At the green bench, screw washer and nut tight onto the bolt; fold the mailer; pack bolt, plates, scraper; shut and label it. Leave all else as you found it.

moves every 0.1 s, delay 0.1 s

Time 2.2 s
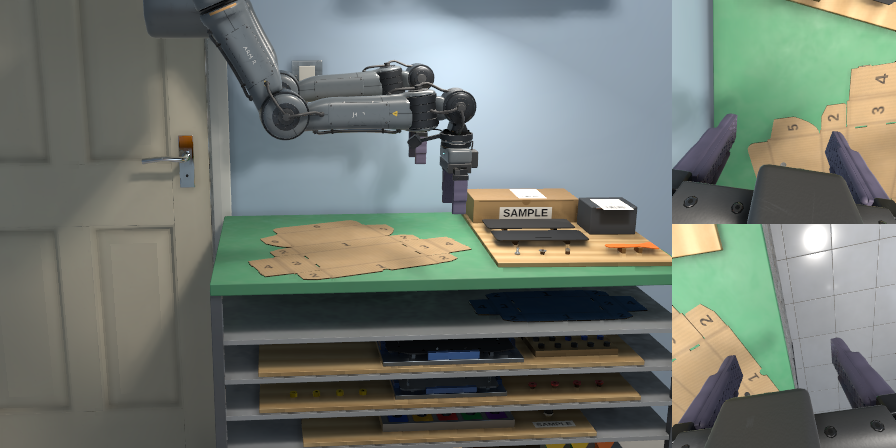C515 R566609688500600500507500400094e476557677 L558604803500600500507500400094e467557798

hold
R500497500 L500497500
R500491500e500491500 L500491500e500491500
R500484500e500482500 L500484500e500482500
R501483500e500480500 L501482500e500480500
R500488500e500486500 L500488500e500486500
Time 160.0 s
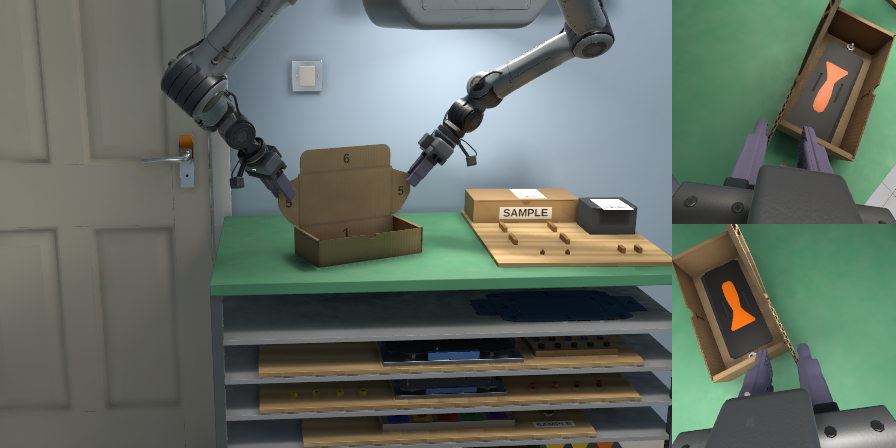C515 R549613770436576492487499599028e648519743 L474612734546577544568501427034e438538632

L500500500500500500493
R500500500500500500493
L500500500500500500493
R499500500500500500495
L501500500500500500495
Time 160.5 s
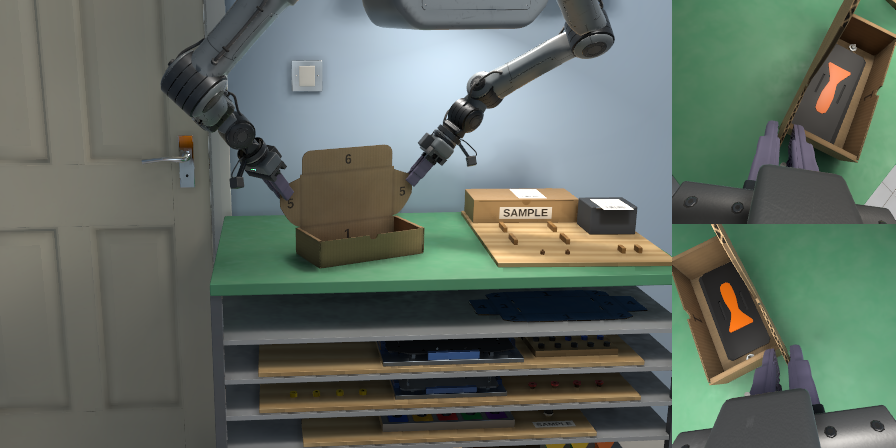C515 R549613770436576492487499599014e648519743 L473612734546577544569501427013e438538632

R500500500500500500497
L500500500500500500497
R500500500500500500497
hold
R501500500500503500500 L500500499500497500497
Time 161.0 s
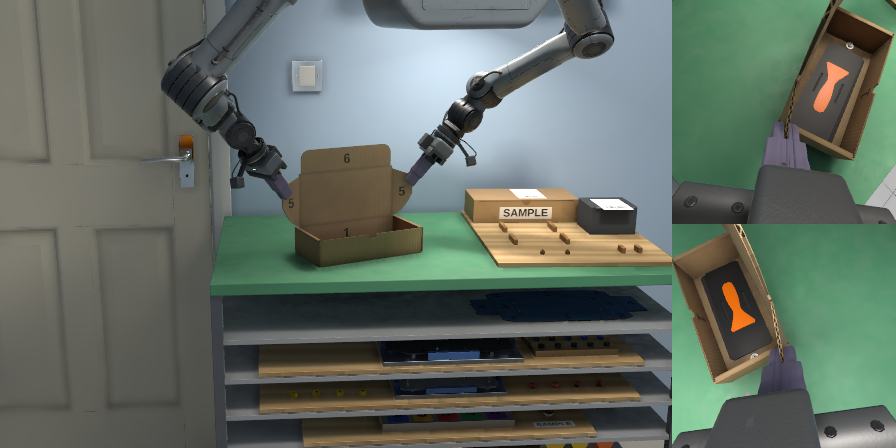C515 R549613770436576492487499599002e648519743 L474612734547577544568501427002e438538632

R501500496500513500504 L504501497501487500500
R501501490501523501500 L507501493502477500500
R501502486502527502500 L511502491503473500504
R500502487503528502500 L511502492504472500500
R498502488503528503500 L512502494505472500500
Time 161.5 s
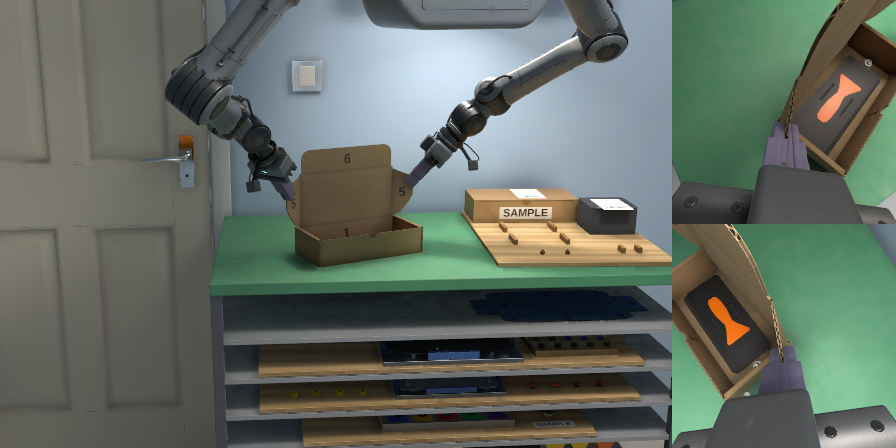C515 R549613767435575512516497599002e655521735 L476613732531576558586503449002e443541620

R497503487504527504500e502518478 L513502495506473500500
R496503487504527505500e495523477 L513503496507473499500
R495503487504527506500e489529474 L513503496508473499500
R494504488505526507500 L514504496509473499500
R494505488505526508500 L514505497510474498500
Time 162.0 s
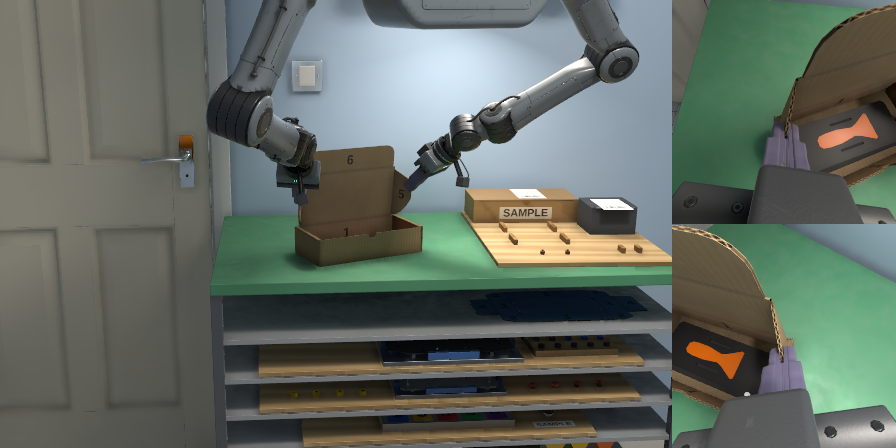C515 R548614760446568550564495576002e655533722 L482614729495568573600506501002e465549605

R494506488506525509500 L514506497512475498500
R495507488508524511500 L513507496514476499500
R497510487512520513500 L512510494518481501500
R499513488516515513500 L510513492521486503500
R502515488520508513500 L508516490523493506500
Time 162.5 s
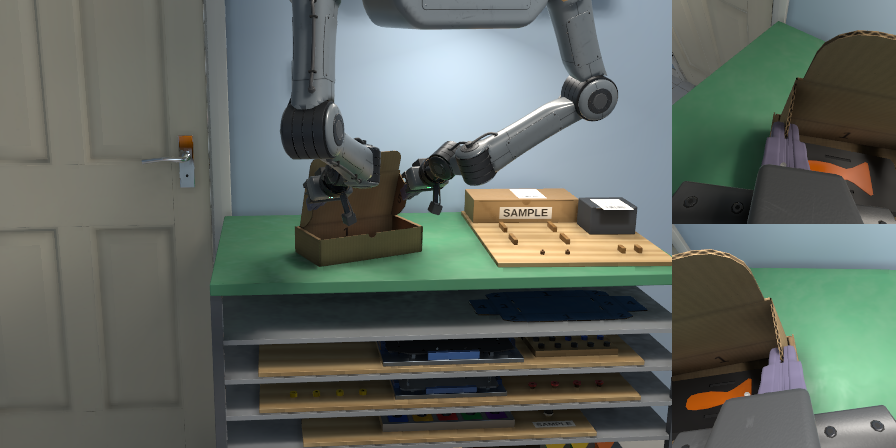C515 R546618754465550579592502540002e637552702 L488617727460549577589499546002e494555606

R504516490522502511500 L506517490522498509500
R503511493515499506500e473508475 L504512493515501506500
R501503497 L502505497
hold
hold
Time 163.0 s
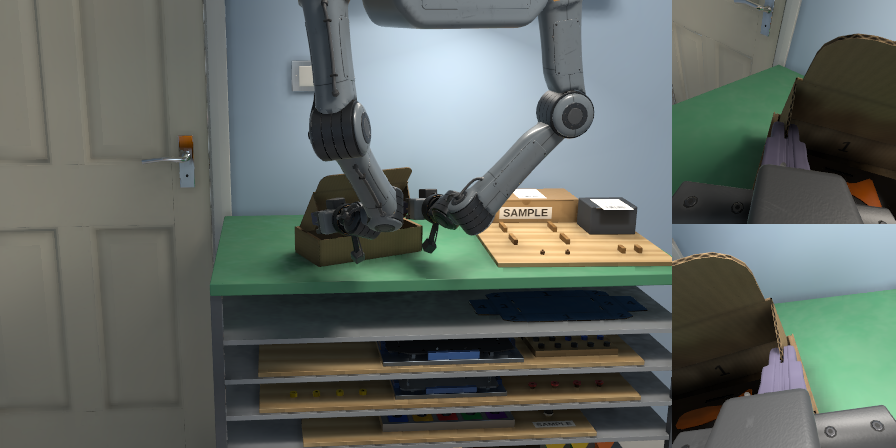C515 R547624749464519591593506536002e623558688 L491623723452519586586494550002e504557613

R500500501500500500518
hold
R500500500
hold
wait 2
R500500499
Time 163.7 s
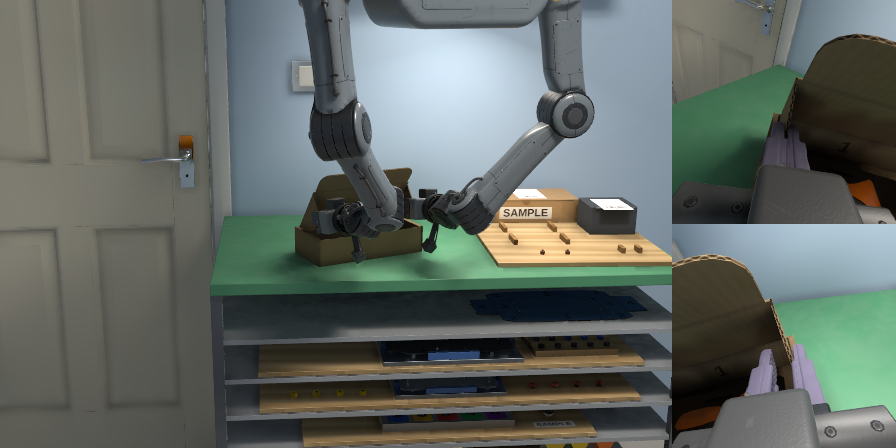C515 R547624749464519591593506536020e623558688 L491623723452519585586494550002e505557613

R505497489497500502500
R512494476492498504500
R517494480482496508500 L501501500500500500500
R517493495473494512500e565475520
R515490504467491515500e569464531
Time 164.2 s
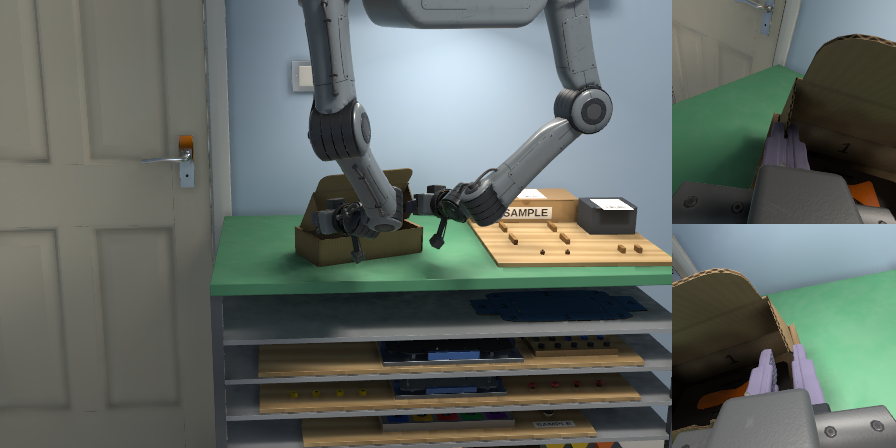C515 R551622742460530586591518536020e635555688 L491624722452519586587494550002e505557613

R514488504462490517500e566452543
R514487504460490517500e556444549
R514487503460489517500e543443548
R511487501459489518500e528450541
R506488501458489518500
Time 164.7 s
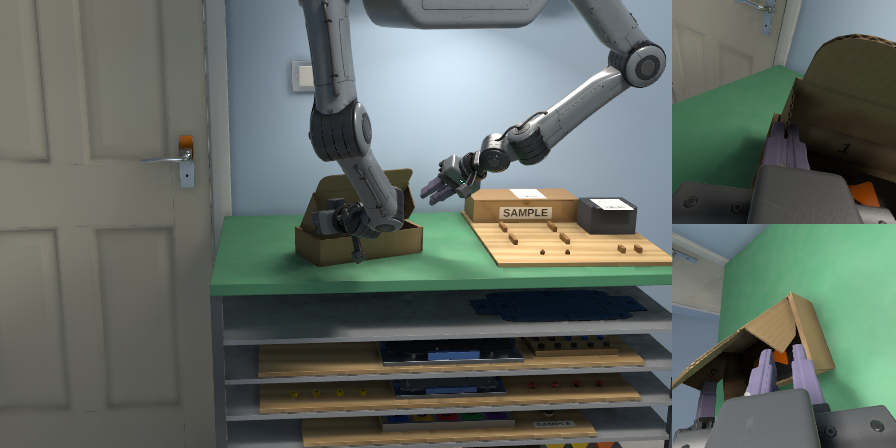C515 R558616743436558550575562524020e666530710 L491624723452519585586494550002e505557613

R500488502458489517500
R495487504458490517500
R491486505458490517500
R490485505458490517500
R489484506458490518500
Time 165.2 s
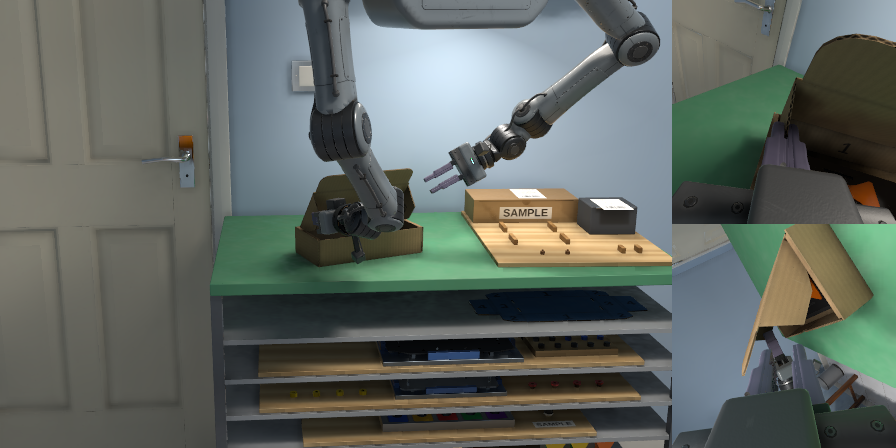C515 R558609744411544485546584471020e665523723 L491624723452519585586494550002e505557613

R489484506458490518500
R491485507467492514500
R495491506483496507500
R499498502
hold
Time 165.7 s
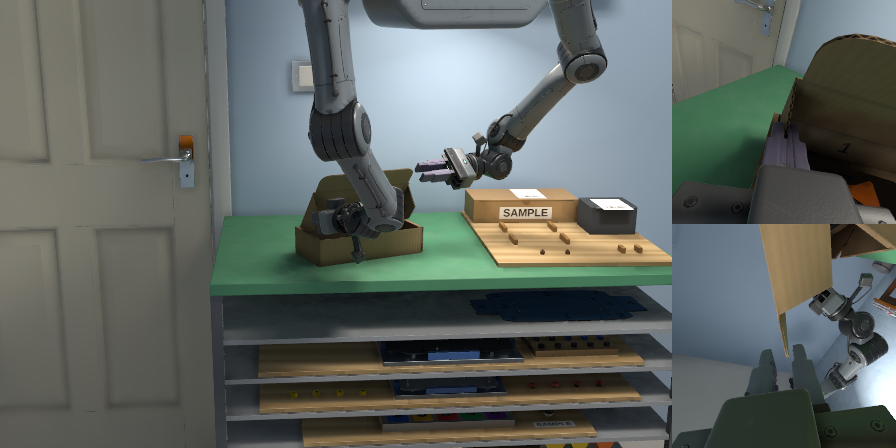C515 R553601747410500457533563430020e642532734 L491624723452519586586494550002e505557613

hold
R488500495500500500500
R478501490
R477501489505501503500
R484501492514501507500
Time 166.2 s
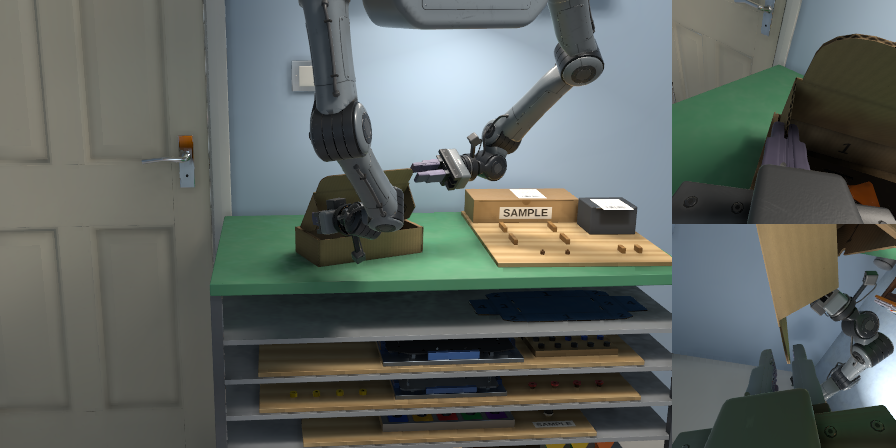C515 R548602744410500457533563430020e640534733 L491624723452519586586494550002e505557613

R492502494527500512500
R498503496537500517500
R502504497542500520500
R502506496543500520500
R503510494542500520500
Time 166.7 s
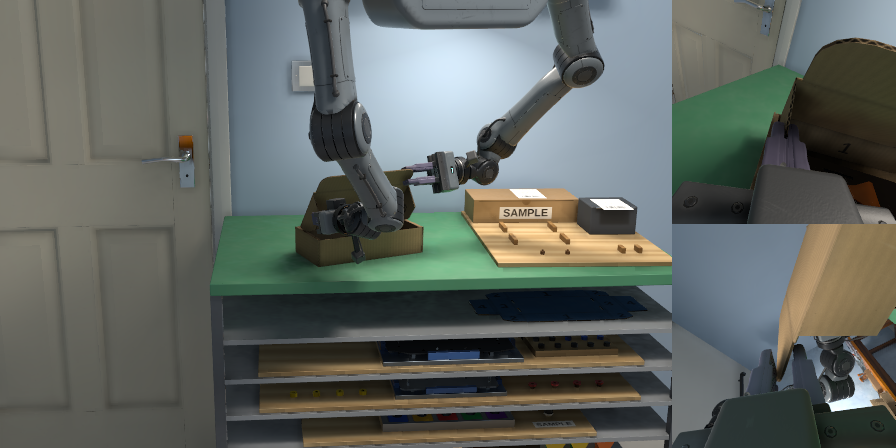C515 R544603741409500458512596474020e641534733 L491624723452519586586494550002e505557613

R503512494542500520500
R502514496543500520500
R501515498543500520500
R499516501544500520500
R499514502538500517500
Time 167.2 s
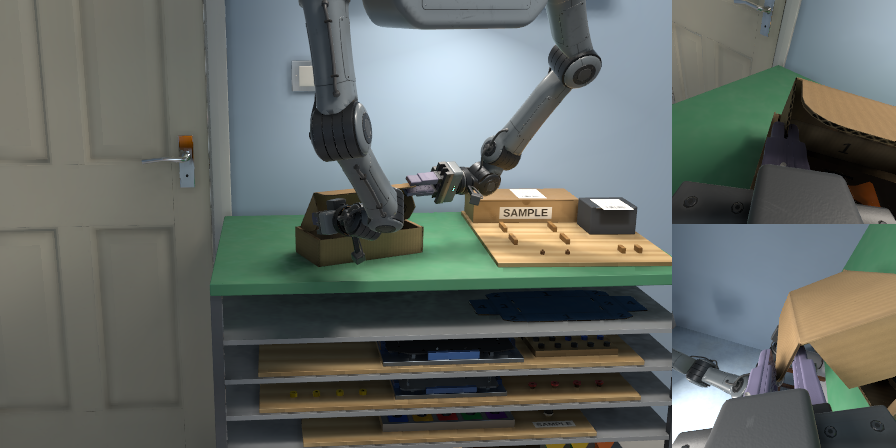C515 R545609739409499458475582551021e638535734 L491624723452518586586494550002e505557614

R499506501507500503500
R500497499475500487500
R501493498460500480500
R501492499457500479500e509496500
R501493500457500479500e507496500
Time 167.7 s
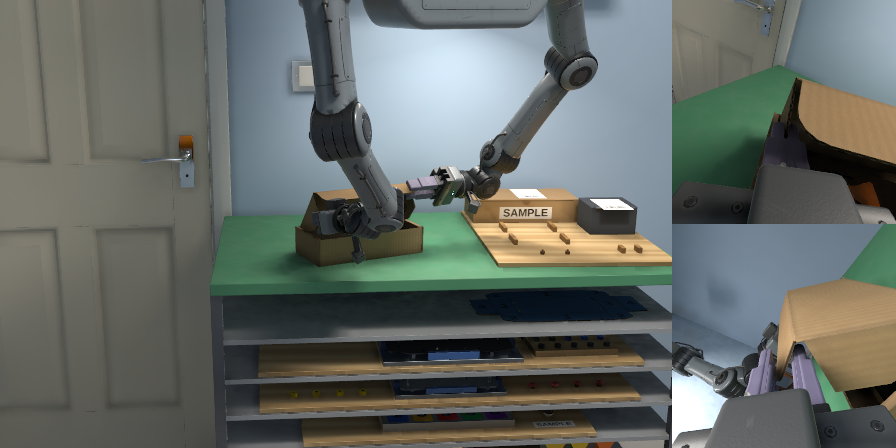C515 R545610739409500458477584549020e637536734 L491624723452519586586494550002e505557614

R503493502459500480500e506498499
R514495507467500484500e508497499
R525496511480499489500e510491504
R522494509504493490500
R513490503525486489500
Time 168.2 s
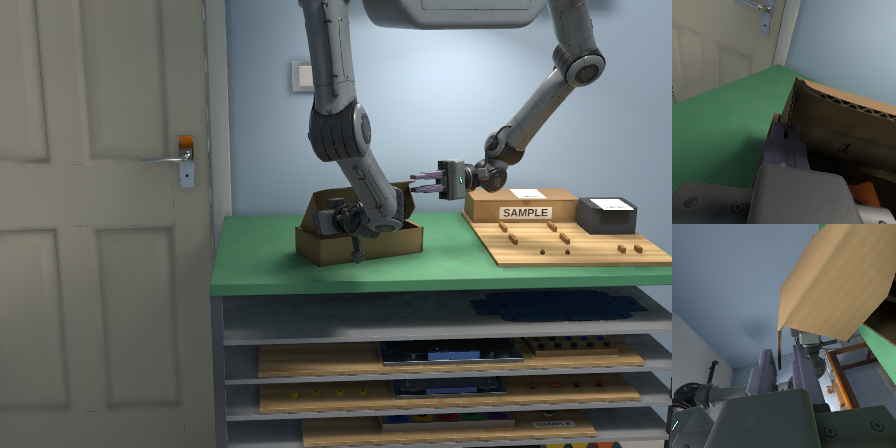C515 R551607742410501457507599487020e642533734 L491624723452519586587494550002e504557613

R506487501537482488500
R504488499540481488500
R499490498541480488500
R493493496540480488500
R483496495540480488500
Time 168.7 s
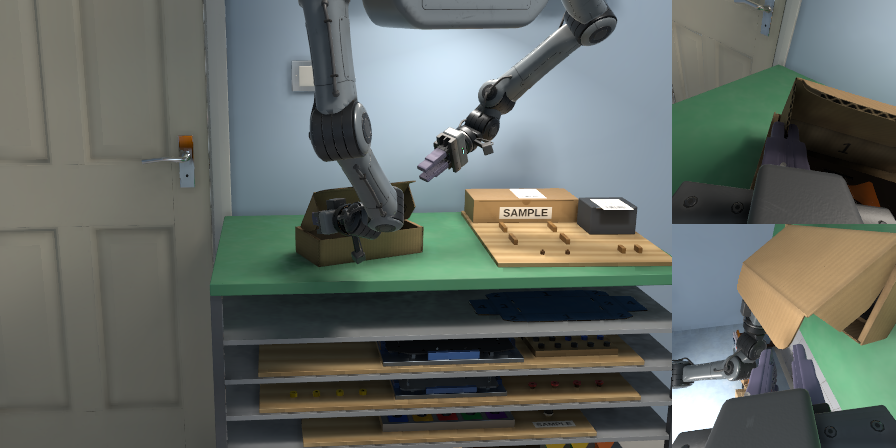C515 R554601742431552449523582553020e650510747 L491624723452519586586494550002e505557613

R477498494541480487500
R472498493541481487500
R471497494540481488500e452498521
R470496495540481488500e437500521
R470494496540482488500e423504516
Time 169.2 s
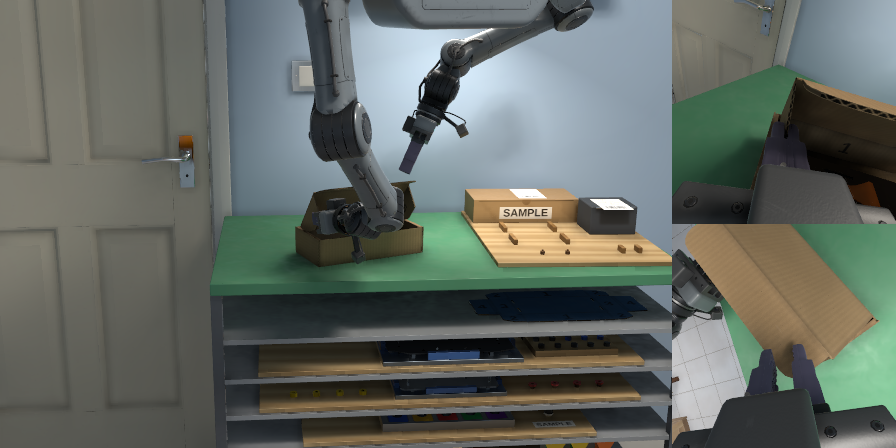C515 R542599738462592486504516599020e635504757 L491624723452519586586494550002e505557613

R471494495539483488500
R472493496537484489500
R476498496530486492500
R482507495521490494500e437513480
R491509496512495496500e459507485
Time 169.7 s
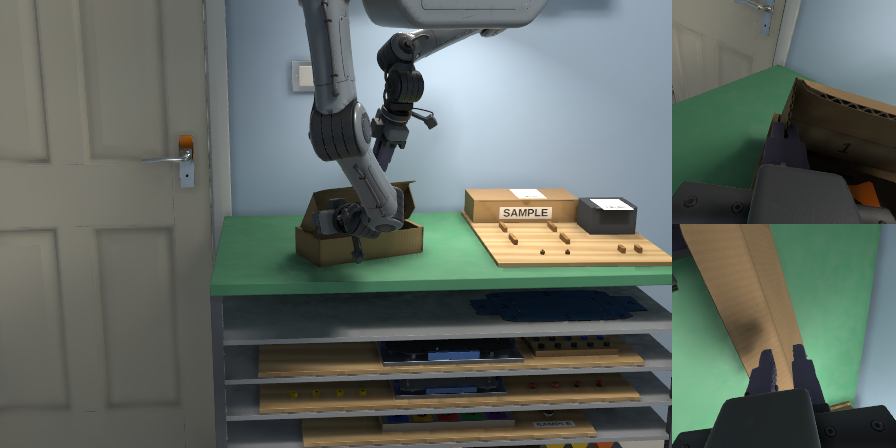C515 R526596736476588541470453583020e592509759 L491624723452519586587494550002e505557613

R496504498505499499500e482503493
hold
hold
R501501500500500500530 L501501500500500499514
hold
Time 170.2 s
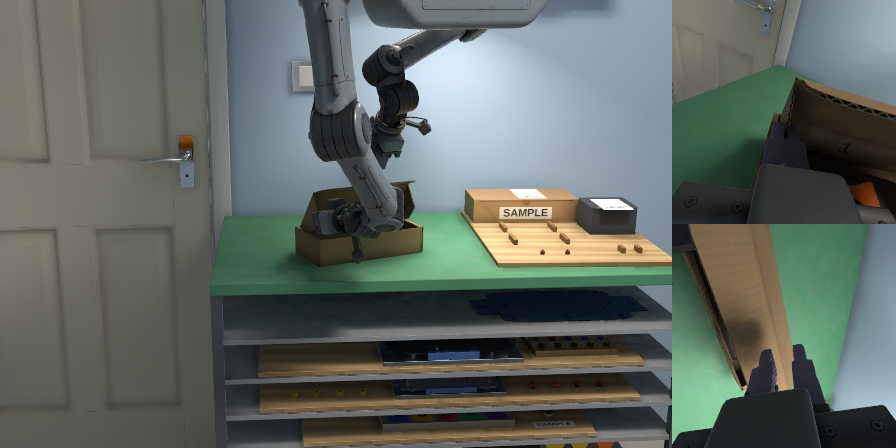C515 R524599735477584550465445576020e581511755 L491624723452519586586494550002e505557613

hold
R500500500
hold
hold
L500499500
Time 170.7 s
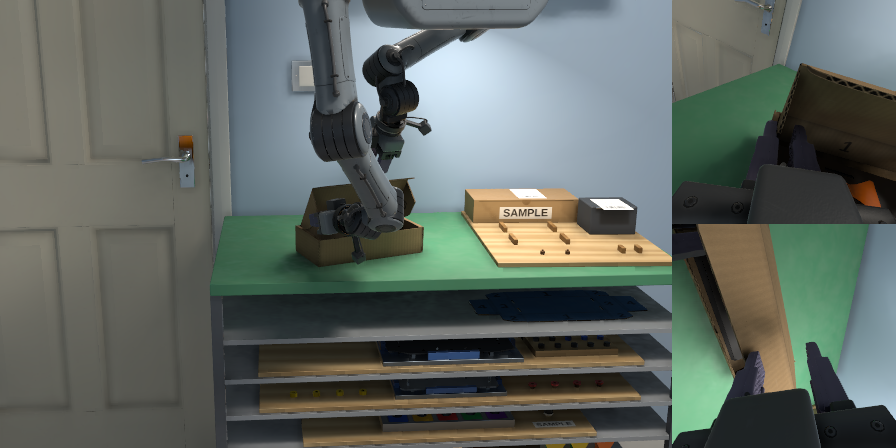C515 R524599735477584550465445576050e581510755 L491624723452519585586494550016e505557613

hold
hold
R501505498 L501496491497503500500
R502511496 L500491478491506500500
R502514494 L488489475482511500500e449486458
